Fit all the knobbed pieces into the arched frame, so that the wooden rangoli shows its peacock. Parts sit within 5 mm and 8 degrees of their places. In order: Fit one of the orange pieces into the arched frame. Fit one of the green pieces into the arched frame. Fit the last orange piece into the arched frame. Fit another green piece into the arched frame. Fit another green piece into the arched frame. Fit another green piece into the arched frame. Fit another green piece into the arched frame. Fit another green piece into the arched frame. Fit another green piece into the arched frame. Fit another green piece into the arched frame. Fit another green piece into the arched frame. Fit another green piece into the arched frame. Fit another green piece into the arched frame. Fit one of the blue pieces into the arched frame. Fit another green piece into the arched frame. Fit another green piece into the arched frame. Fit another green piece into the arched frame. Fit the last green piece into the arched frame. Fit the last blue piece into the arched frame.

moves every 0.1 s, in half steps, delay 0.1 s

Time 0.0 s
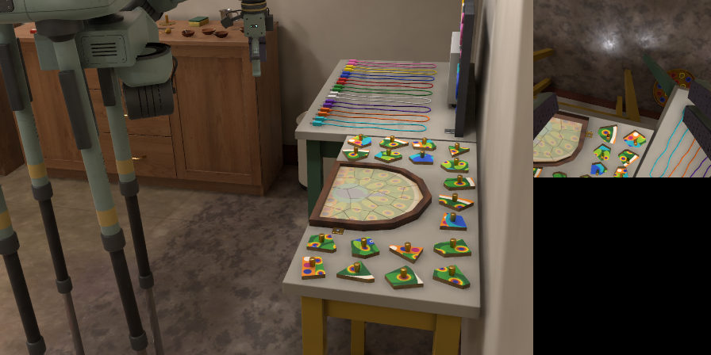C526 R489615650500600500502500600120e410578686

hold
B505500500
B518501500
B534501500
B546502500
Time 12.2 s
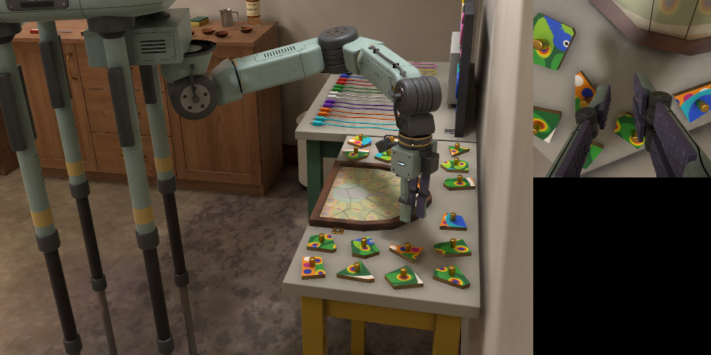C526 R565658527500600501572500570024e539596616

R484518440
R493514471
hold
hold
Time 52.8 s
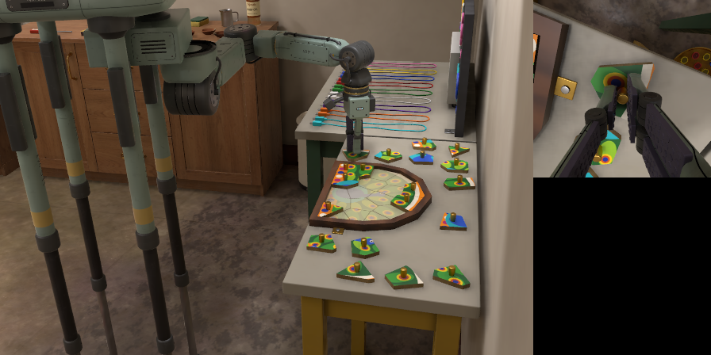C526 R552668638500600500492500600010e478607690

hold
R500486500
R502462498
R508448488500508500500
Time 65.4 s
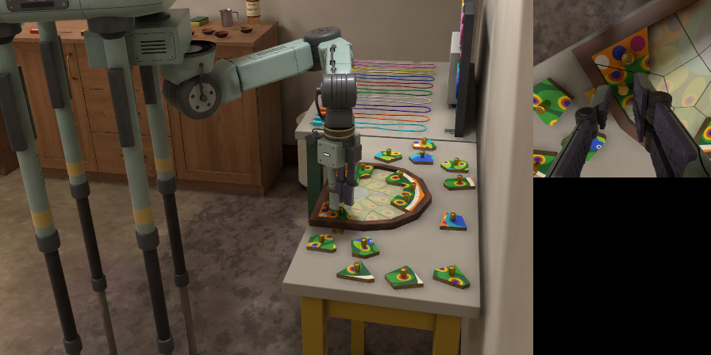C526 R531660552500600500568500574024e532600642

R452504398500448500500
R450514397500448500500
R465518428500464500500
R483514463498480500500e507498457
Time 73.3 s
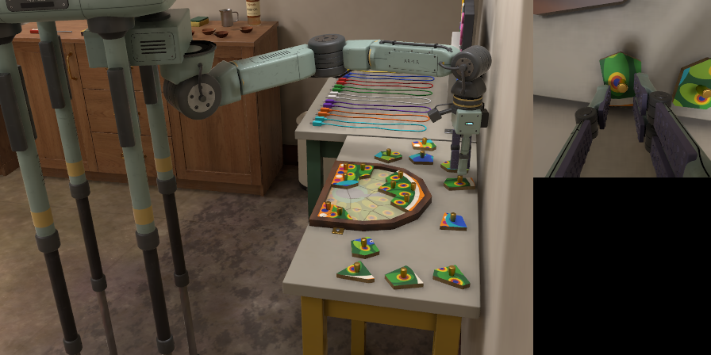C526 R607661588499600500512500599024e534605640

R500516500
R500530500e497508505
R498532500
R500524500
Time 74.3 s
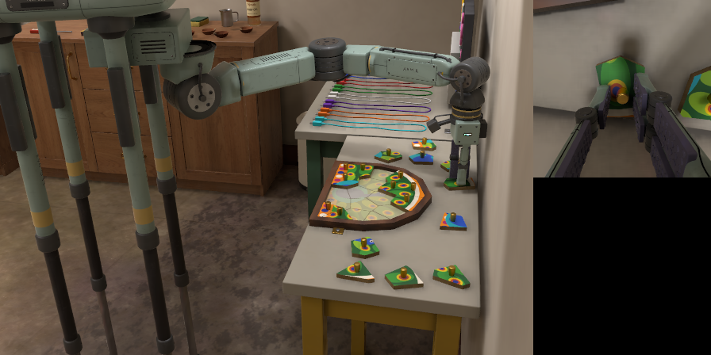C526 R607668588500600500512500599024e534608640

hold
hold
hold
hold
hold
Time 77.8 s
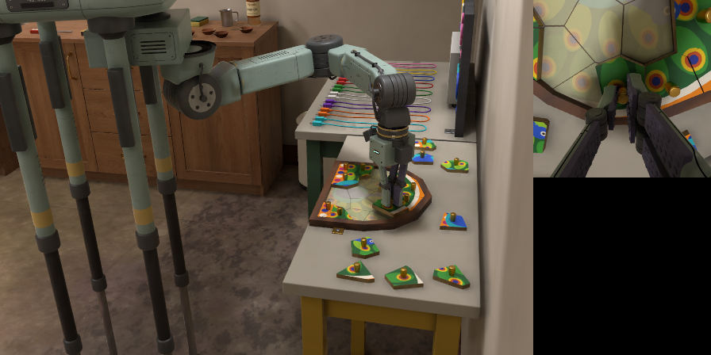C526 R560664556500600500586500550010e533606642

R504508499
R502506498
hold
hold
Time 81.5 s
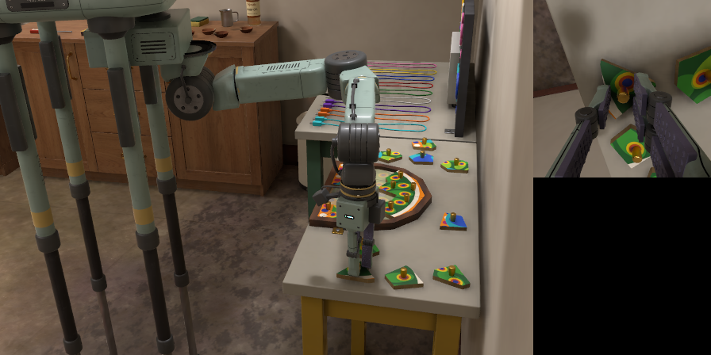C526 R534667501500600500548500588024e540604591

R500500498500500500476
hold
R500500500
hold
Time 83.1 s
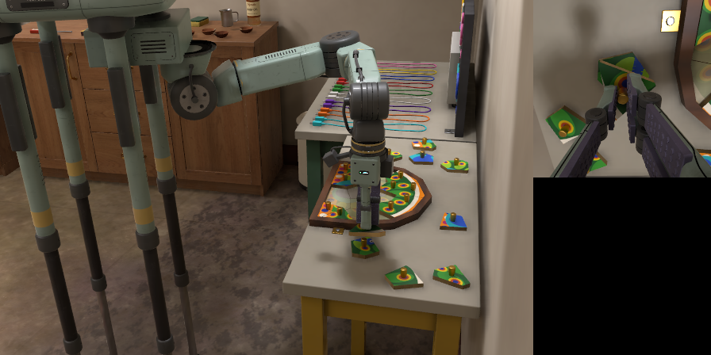C526 R543657526500600499528501596010e539598617

R536504605502476502500e473502597
R526516576500484502500e478508567
R514526544502490500500
R506526519
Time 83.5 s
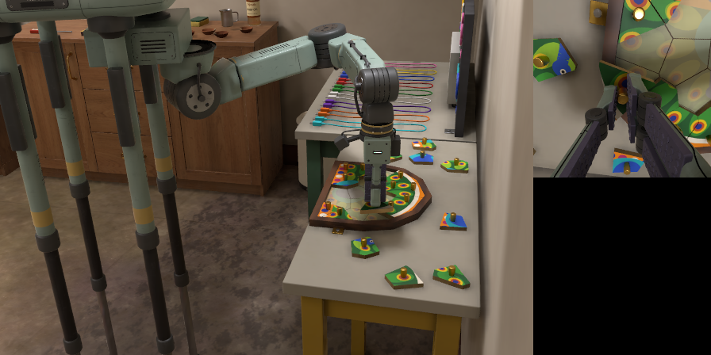C526 R550658548500600499511501599010e534598637

R503518505
R500510500500500500500
hold
hold
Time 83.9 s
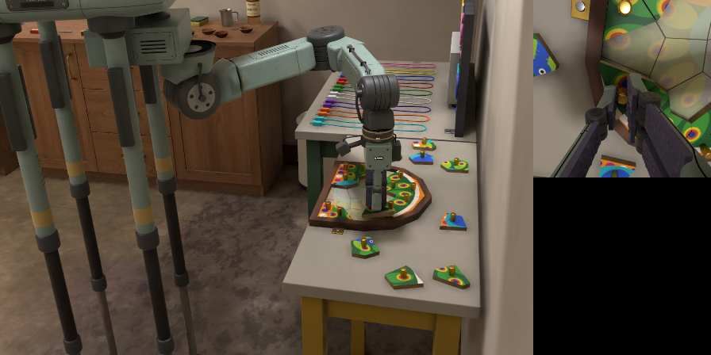C526 R551662550500600500509500600010e534600639

hold
R500500500500502500500
R500504500500506500500
R500506498
R500510498
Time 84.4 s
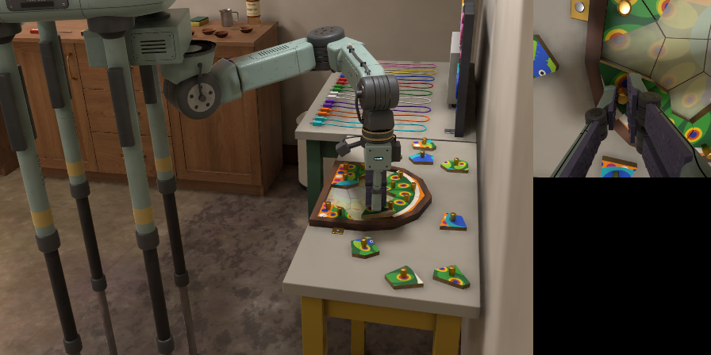C526 R551662550500600500511500599010e534601639

R500510500
R502510500
R502508498
R502508498
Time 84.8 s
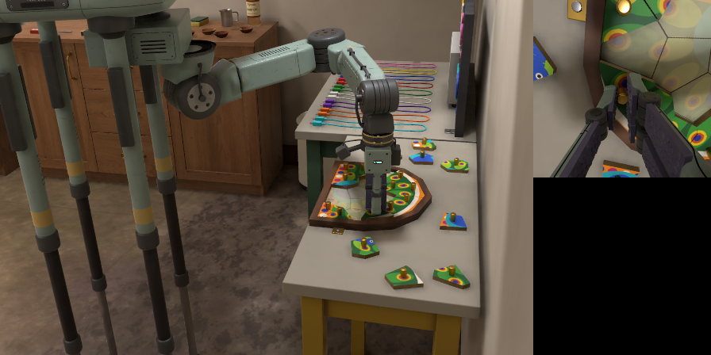C526 R551664550500600500512500599010e534602639

R502504498
R502502500
hold
hold
R500500500500502500514
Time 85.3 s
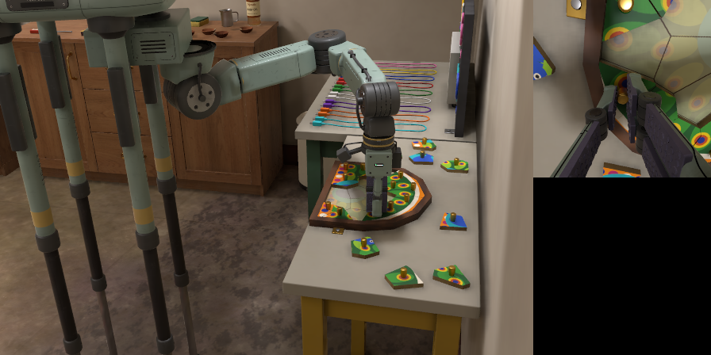C526 R551666549500600500512500599010e534602638

hold
R500500500500500500500
hold
hold
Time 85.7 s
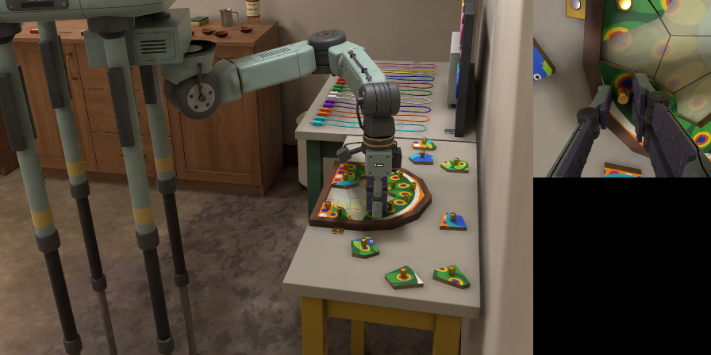C526 R552666549500600500512500599024e534602638

hold
R500488500
R500464500
R504456489e501474487
R512466473500498500500e508478472
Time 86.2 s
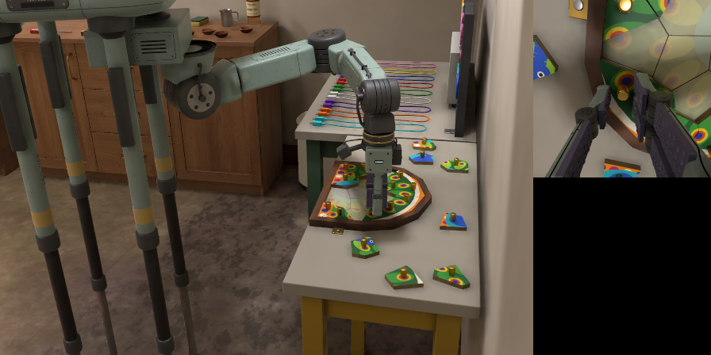C526 R552662549500600500512500599024e534601638

R526484445500496500500e518490445
R542494414500492500500e527500412
R552500394500492500500e527502387
R557500382500490500500e522504374
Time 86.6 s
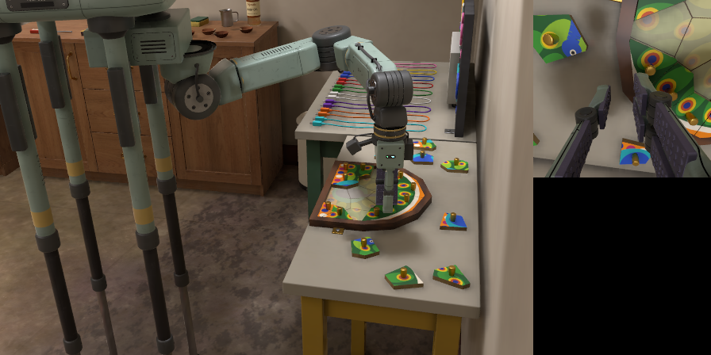C526 R557658539500600500509500600024e538598627

R557500380500490498500e513506370
R557502380500490498500e504508364
R556504385498490498500e494508366
R551510392498492498500
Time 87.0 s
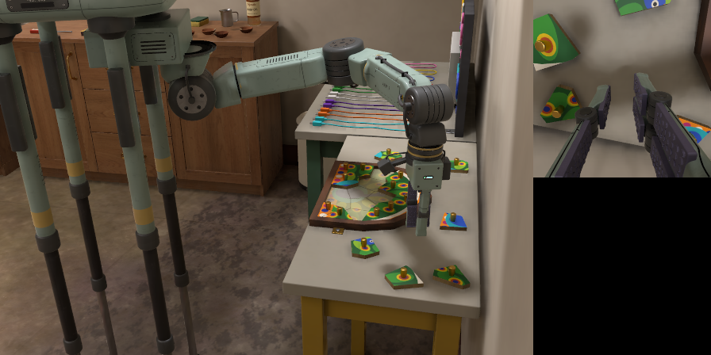C526 R570658511499600501501499600024e540600592

R540516415499494496500
R526520445499496496500
R517516474
R508508492
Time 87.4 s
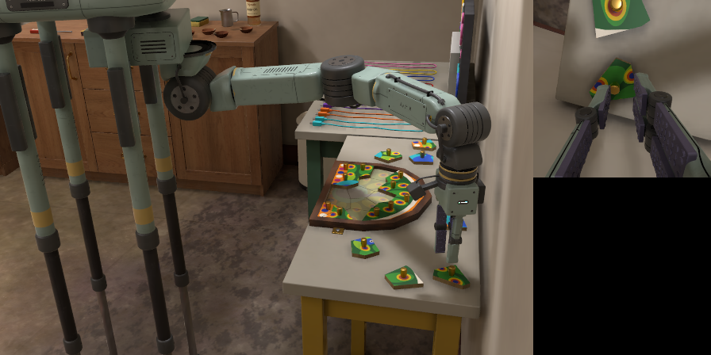C526 R577660496499600501497499600024e537603576

hold
hold
R500500500
R500508498
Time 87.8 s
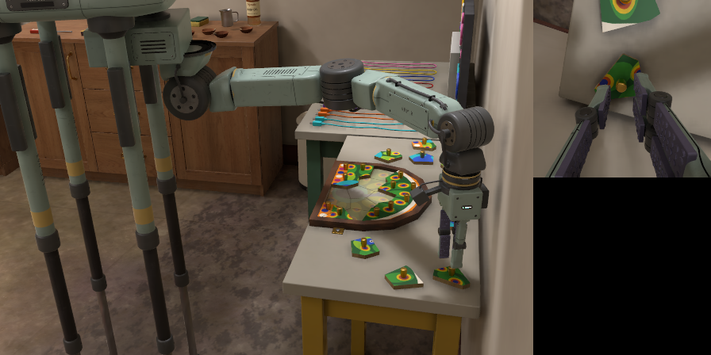C526 R578661495500600500497500600024e536604575

R500522498
R498530498
R498528498
R500520500
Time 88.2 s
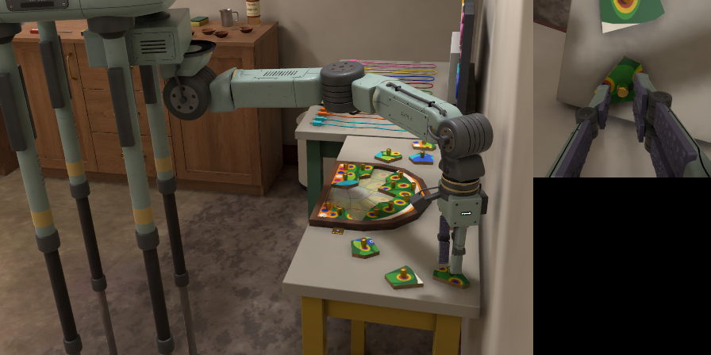C526 R578665494500600500497500600024e537606575

hold
R500502500
hold
hold
R500500500500498500476
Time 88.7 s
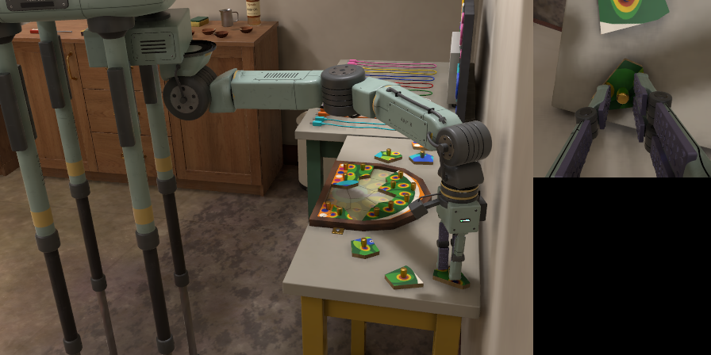C526 R578668494500600500497500600024e537607575

hold
R500500500500500500500
hold
hold
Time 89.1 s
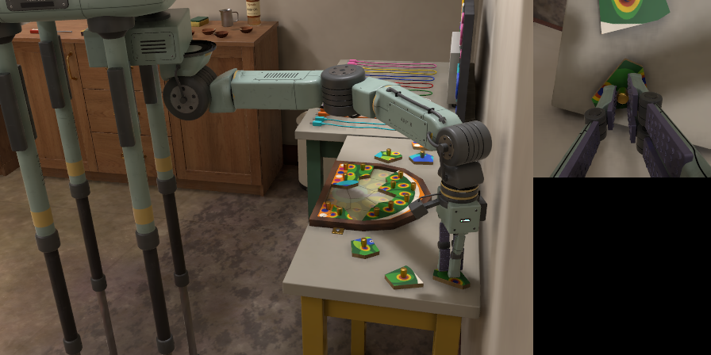C526 R578668494500600500497500600010e537607575

hold
hold
hold
R500486500
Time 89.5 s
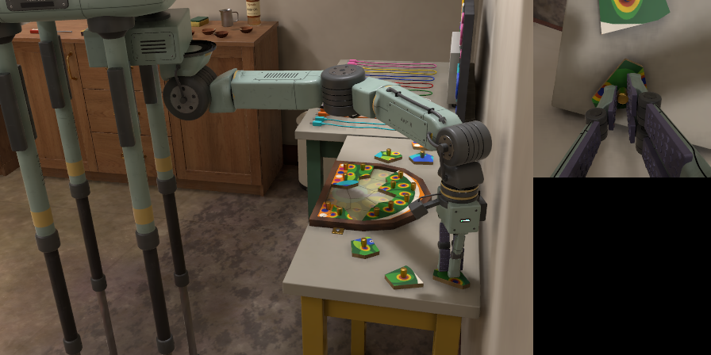C526 R578668494500600500497500600009e537607575

R498464500
R491448514500504500500e504470518
R479450536500512500500e511464549
R467466561500520500500e517472584
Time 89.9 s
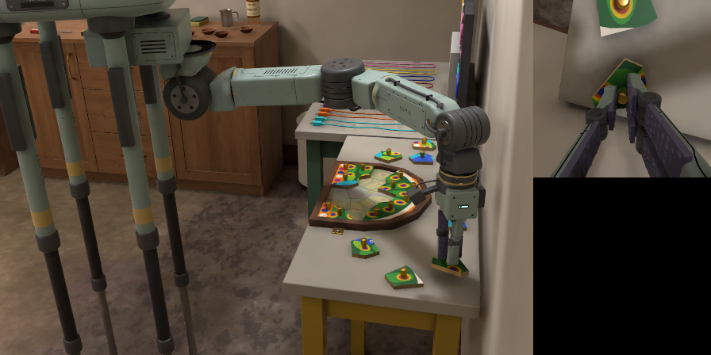C526 R576660496501600500499500600009e537604576

R452484585500526502500e519484611
R442496597500530502500e515492618
R440500604500532502500e506494624
R440500604501532504500e498496615
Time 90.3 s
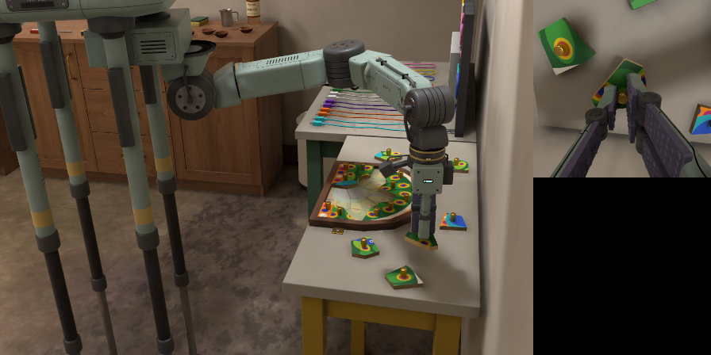C526 R566657514501600499518500598009e540599598

R438500605503534503500e491500611
R437502603502534502500e484502608
R439502602502532502500e477502606
R441502602501532504500e471502599
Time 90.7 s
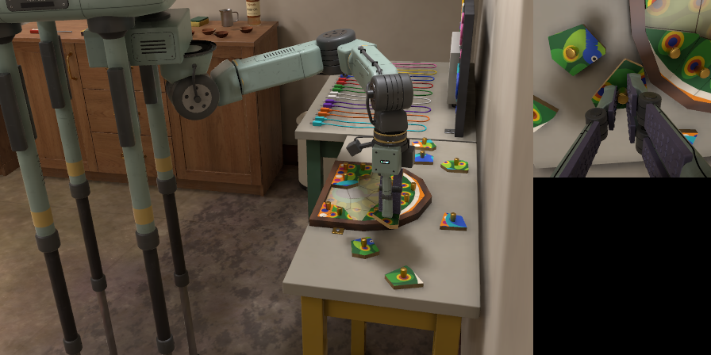C526 R553657536501600500541500591009e539599622

R447502592501530504500
R459508571502522502500
R471520546502514502500
R485526524500508502500
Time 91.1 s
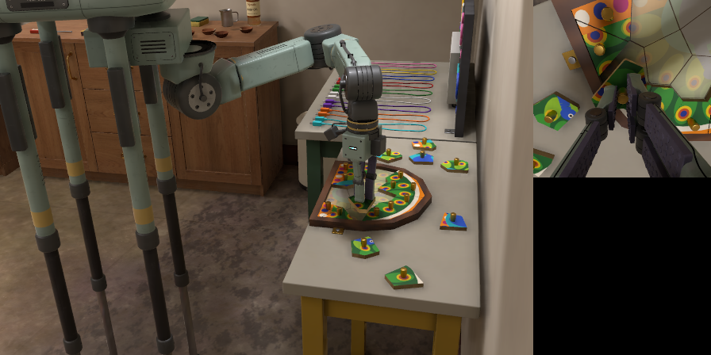C526 R543658553501600500557500582009e532600642

R496524509500504500500
R498514502
R500506500
hold
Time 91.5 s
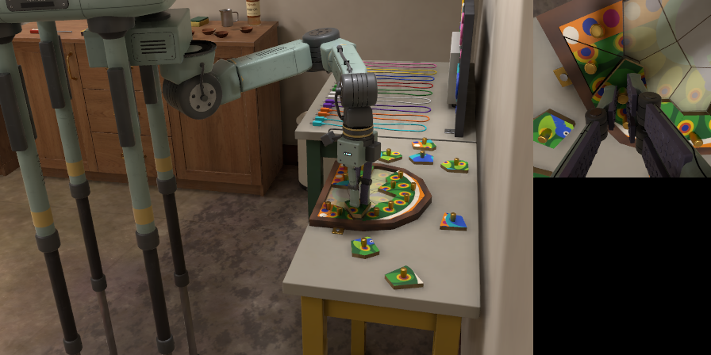C526 R542662555500600500560500580009e531602645

hold
R500500500
R500502500
R498504500500498500500
R498506500
R500508500
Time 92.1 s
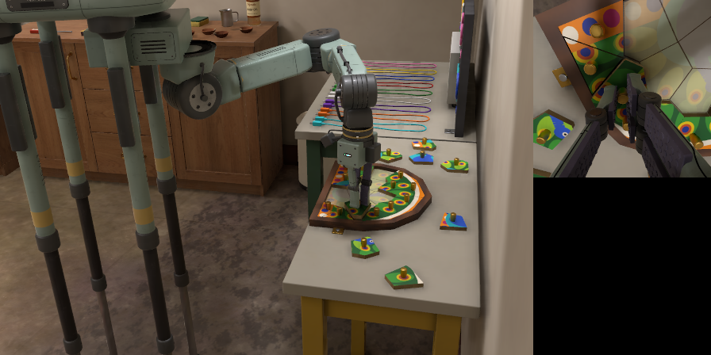C526 R542663555500600500559500581009e531603645

R500510500
R500508498
R500508498
R501508496
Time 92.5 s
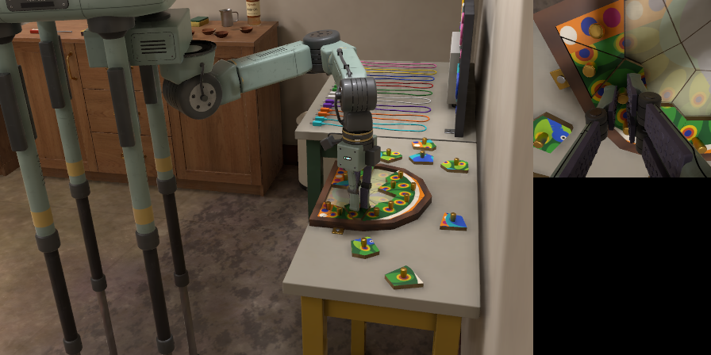C526 R542664555500600500559500581009e532604645

hold
R500502498
hold
hold
R500500500500500500514
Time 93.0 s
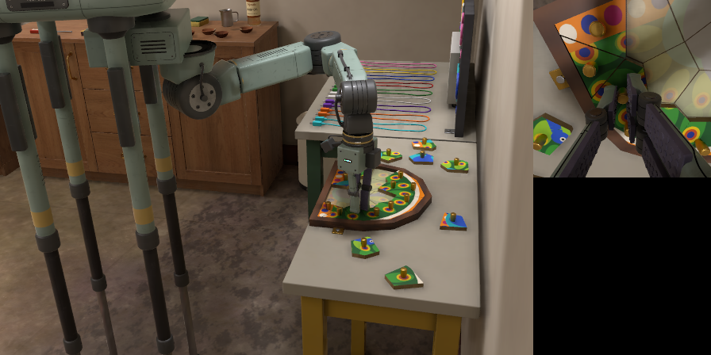C526 R542665554500600500559500581009e532604644

hold
hold
hold
hold
